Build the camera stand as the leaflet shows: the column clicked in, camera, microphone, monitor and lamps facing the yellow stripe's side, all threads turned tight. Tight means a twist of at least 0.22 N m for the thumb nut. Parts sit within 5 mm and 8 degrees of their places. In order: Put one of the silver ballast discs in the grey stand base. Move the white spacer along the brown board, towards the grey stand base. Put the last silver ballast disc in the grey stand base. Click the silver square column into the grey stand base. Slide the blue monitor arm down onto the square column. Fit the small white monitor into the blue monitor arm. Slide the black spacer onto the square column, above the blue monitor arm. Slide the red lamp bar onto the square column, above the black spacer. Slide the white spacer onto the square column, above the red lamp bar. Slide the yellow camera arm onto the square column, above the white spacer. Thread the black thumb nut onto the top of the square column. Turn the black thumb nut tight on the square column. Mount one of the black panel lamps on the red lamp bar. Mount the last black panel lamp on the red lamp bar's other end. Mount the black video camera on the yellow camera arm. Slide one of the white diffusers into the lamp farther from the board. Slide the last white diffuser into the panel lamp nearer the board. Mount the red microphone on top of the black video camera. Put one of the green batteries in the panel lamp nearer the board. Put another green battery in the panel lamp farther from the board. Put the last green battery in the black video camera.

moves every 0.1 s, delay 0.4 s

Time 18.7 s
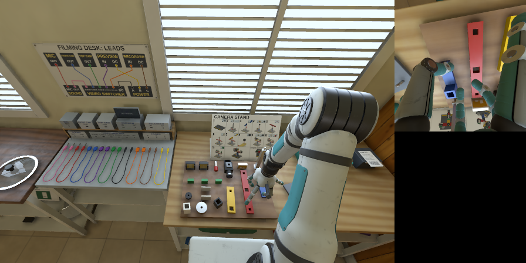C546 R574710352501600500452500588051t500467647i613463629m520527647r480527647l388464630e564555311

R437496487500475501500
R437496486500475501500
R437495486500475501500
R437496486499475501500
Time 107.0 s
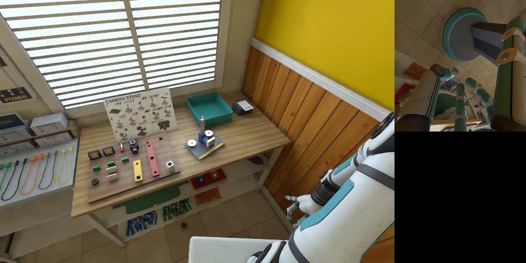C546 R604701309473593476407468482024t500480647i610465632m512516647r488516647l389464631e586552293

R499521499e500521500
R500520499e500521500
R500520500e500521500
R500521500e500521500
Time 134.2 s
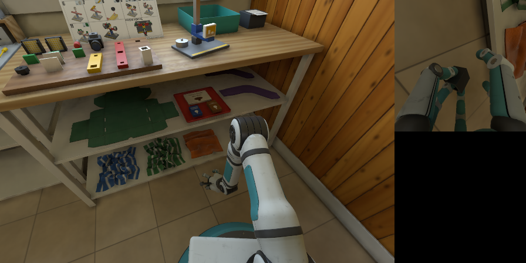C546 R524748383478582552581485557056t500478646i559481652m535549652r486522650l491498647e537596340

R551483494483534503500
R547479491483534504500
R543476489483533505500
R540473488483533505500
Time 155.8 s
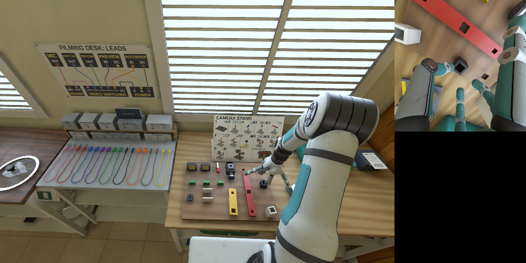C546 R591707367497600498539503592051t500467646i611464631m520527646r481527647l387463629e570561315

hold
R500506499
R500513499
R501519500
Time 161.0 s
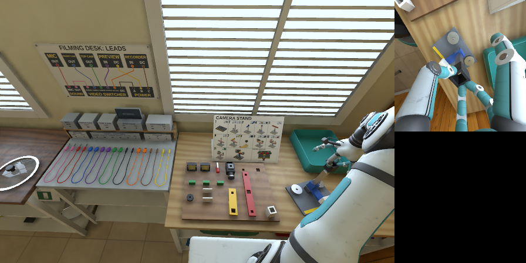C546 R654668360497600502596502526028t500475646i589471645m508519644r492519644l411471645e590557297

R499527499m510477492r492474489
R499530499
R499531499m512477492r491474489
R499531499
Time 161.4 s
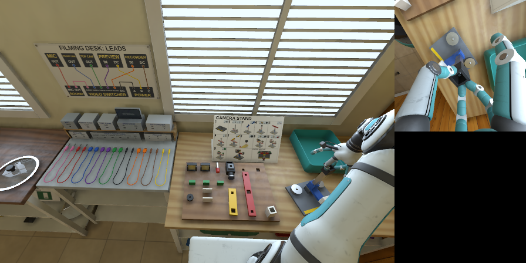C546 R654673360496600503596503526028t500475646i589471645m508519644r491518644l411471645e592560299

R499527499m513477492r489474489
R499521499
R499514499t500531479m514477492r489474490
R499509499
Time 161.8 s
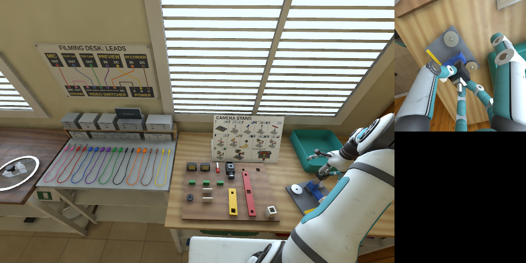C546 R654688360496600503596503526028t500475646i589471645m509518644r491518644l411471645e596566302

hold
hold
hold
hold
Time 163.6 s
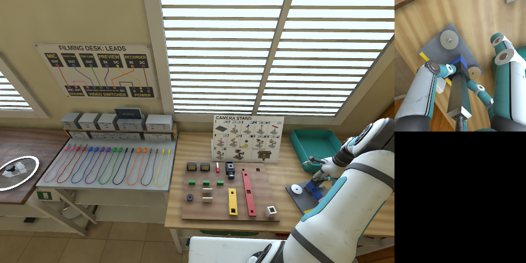C546 R654699360497600503596502526032t500472646i589471645m510520645r491520645l411471645e598571305

R499460499i512496491m502502501l489497492
R499459499i508497493l490497492
R499465500
R500474499l497499497
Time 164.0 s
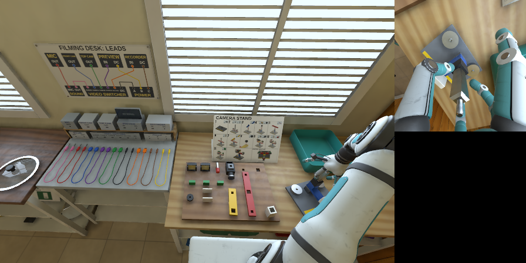C546 R654692360497600503596502526045t500468646i600468640m517524645r483525645l401468640e596567303

R500486499i502499498l496499496
Ri503499497l496498496
hold
hold
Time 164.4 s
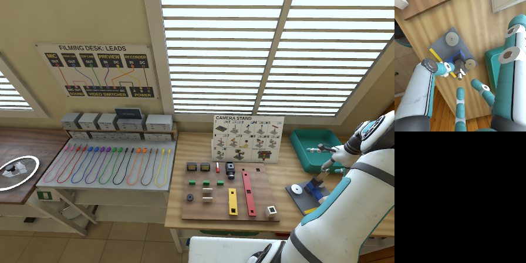C546 R654675360497600503596502526049t500468646i611464631m519526646r481527646l390465632e592560299

R495493497500497499500t500498500m502502500r498502500
R490488493500492499500
R480495487500485499500
R471508480500477499500
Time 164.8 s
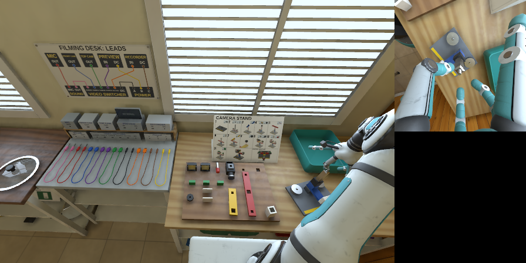C546 R654672360497600503596503526049t500468646i612463630m519526646r481527646l389464631e591559298

R461517474501469499500
R455522471501463499500
R451524469500461499500
R451525469500460499500
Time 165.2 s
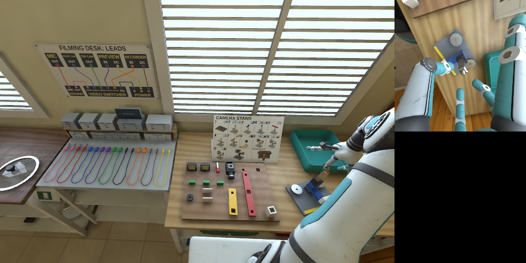C546 R650670357497600503592501538053t500466646i612463630m520528646r480528646l388463630e588555295

R451525472500458499500
R452524477500458499500
R453523489500457499500
R455522502500457499500
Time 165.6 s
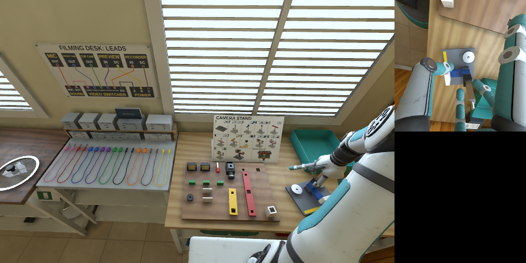C546 R631680346498600502560499580054t500466646i612463630m521528646r479528646l388463630e580548291

R457521513500457500500
R458521519500456500500
R458521521500456500500
R458520520500457500500
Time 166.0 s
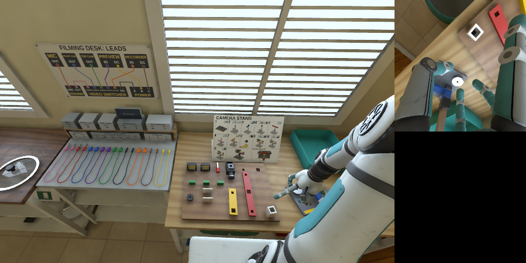C546 R610691337499600502500498600054t500466646i612463630m521528646r479528646l388463630e574545290

R458519520500457500500
R459520520501458500500
R464519518501462500500
R470518515501468500500
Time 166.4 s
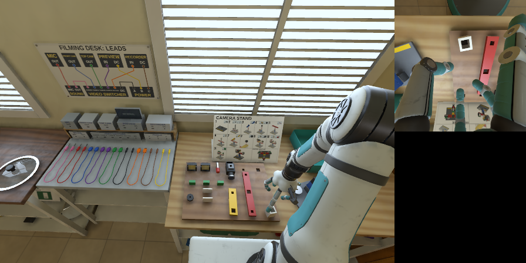C546 R591700344499600500437499578054t500466646i612463630m521528646r479528646l388463630e569548300

R480518510501479500500
R490517504500490500500
R497511501500496501500
hold
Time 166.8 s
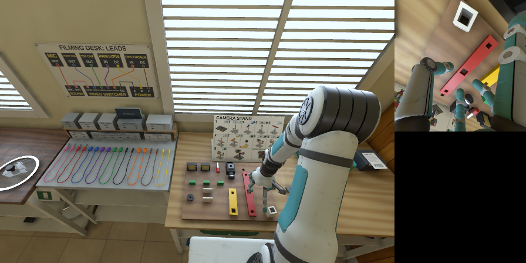C546 R574709353500600500403500526054t500466646i612463630m521528646r479528646l388463630e562554311

R501499499
hold
hold
hold
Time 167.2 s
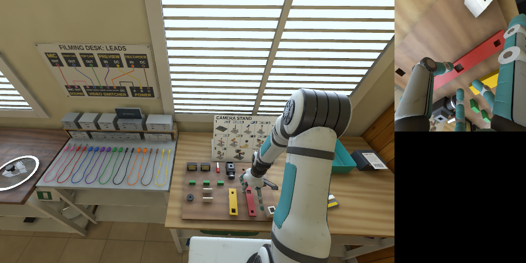C546 R568716356500600499400500505054t500466646i612463630m521528646r479528646l388463630e559560317

R502499499
R502500500
hold
hold
hold
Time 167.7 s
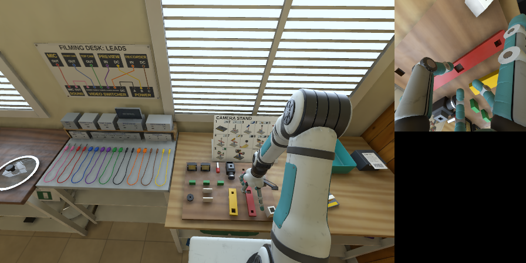C546 R568717356500600500400500505054t500466646i612463630m521528646r479528646l388463630e560560317

R501506498
R501513498
R500519499
R500520499
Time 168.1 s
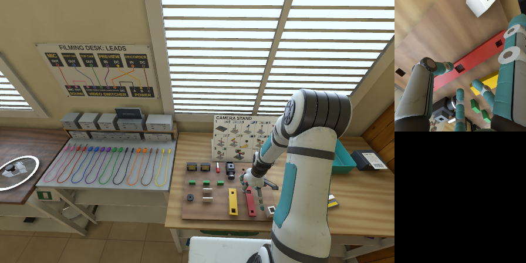C546 R568717356500600500400500505054t500466646i612463630m521528646r479528646l388463630e560560318

R500517499
R501512499
hold
hold
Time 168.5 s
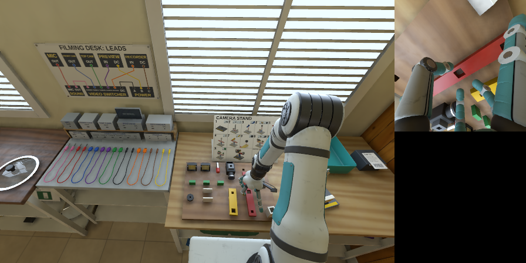C546 R568723356500600500400500505054t500466646i612463630m521528646r479528646l388463630e561564321

R500499499
hold
hold
hold
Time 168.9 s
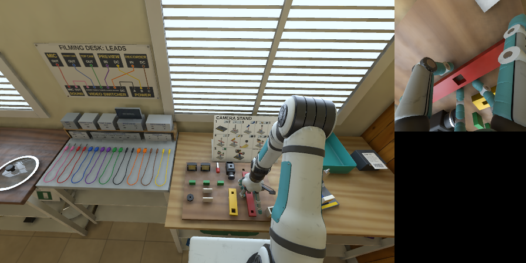C546 R568728356500600500400500505054t500466646i612463630m521528646r479528646l388463630e561568324

Rt500503500i501500499m498498500r502498500l499500499
Rt500506500m496495500r504495500
Rt500509500m494493500r506492500
Rt500511500m493491500r506491500
Rt500503499m498498499r502497499
Rt500512494i499500500m494491495r506492495l500501500
Rt500523485i497501502m489483488r512483488l503501502
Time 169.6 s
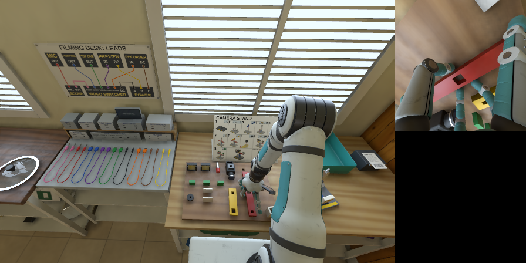C546 R568728356500600500400500505046t500470646i611464631m519525646r481526646l389464631e561568324

Rt500529481i495502504m486479485r514479485l505502504
R501493500t500527482i495502504m487479486r512480487l505501504
R501483500t500528483i497501502m488478487r512479487l504501503
R507472502500503499500t500527483i499500501
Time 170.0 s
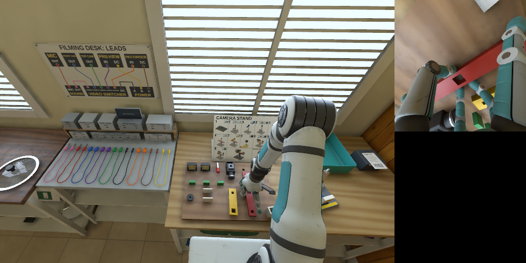C546 R568728356500600500400500505036t500474646i609465633m515522646r485522646l391465632e561568324

R517464504500508500500m489478487r511478487l501500501
R530461510500514500500i501500499
R543463514500519500500
R549466516500522500500
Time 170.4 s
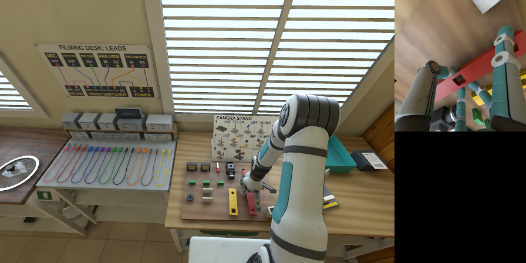C546 R568725356500600500400500505033t500476645i600468640m513521645r487521645l398467639e561566322

R551466517500522500500
R551466517500521500500m490477487r509478488l501500500
R551465515500521500500
R551465510500521499500l502501501
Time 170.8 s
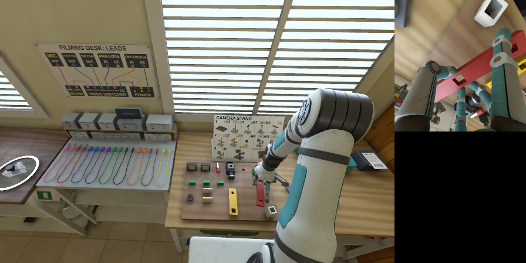C546 R583708361500600500404500528033t500476645i597469642m513521645r487521645l400467640e565557313

R551465503500522499500m491477486r509477487l504502503
R552465496500522500500l506502503
R552466491500522500500
R551466488500522499500l502501501
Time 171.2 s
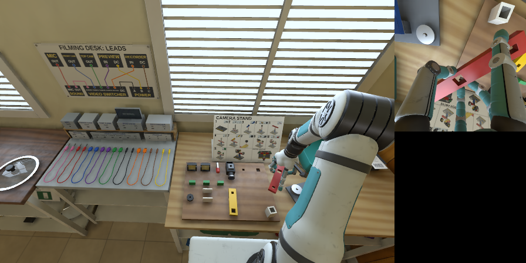C546 R606693368499600500419499558033t500475645i595469643m513521645r487521645l401467640e572555308

R551466487500521499500m492476487l503501501
R547468488500519499500l504501502
R541474490500517500500
R532485492500513500500
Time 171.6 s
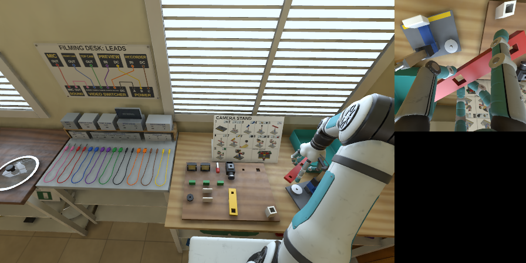C546 R629678366499600500443500582033t500475645i595469643m513521645r487521645l407470643e579554302

R522500494500509499500m492476486r508477487
R513511496500506499500
R505516498
R500514498
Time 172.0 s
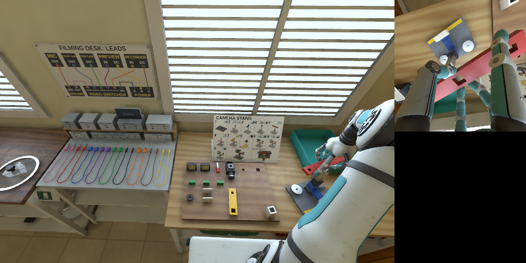C546 R646667362500600500465500594033t500475645i595469643m513520645r487521645l410471645e585555298

R499506499r507477487
hold
hold
hold
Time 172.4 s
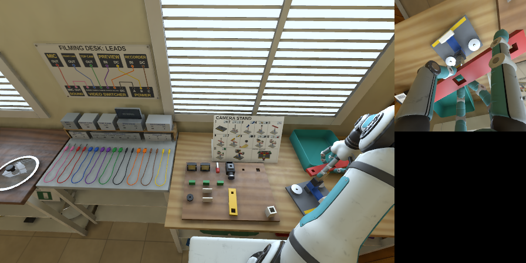C546 R653672361500600500475500597033t500475645i595469643m513520645r487520645l411471645e590558298

hold
R498498498m493476487r506477488
R497497498
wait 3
R499504499
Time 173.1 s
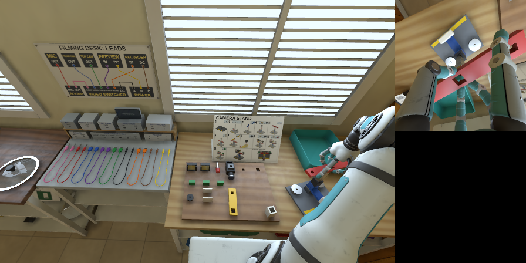C546 R653673360500600500474500597033t500475645i595469643m513520645r487520645l411471645e590559299

R499510499t500528482m494476487r505477488
R499514499
R499515500500500499500
R499517499
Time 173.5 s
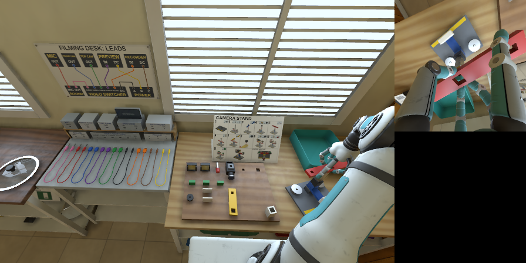C546 R653673360500600500474500597033t500475645i595469643m513520645r487520645l411471645e590559299

R499521499
R499526499
R499529499m495476487r504477488
R499526499
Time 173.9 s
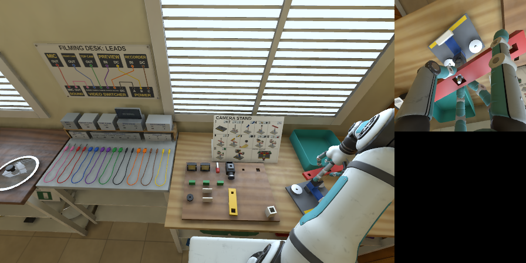C546 R653679360501600500474500597033t500475645i595469643m513520645r486520645l411471645e591561301

R499521499
R499514499
R499507499
R499502499
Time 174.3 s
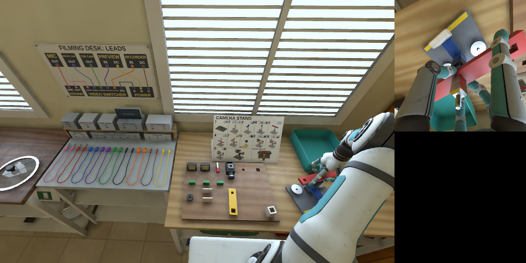C546 R653693360501600500474500597033t500475645i595469643m514520645r486520645l411471645e595566304

Rm496476487r504477489
hold
hold
Rt500516492i502499499m496489495r504490495
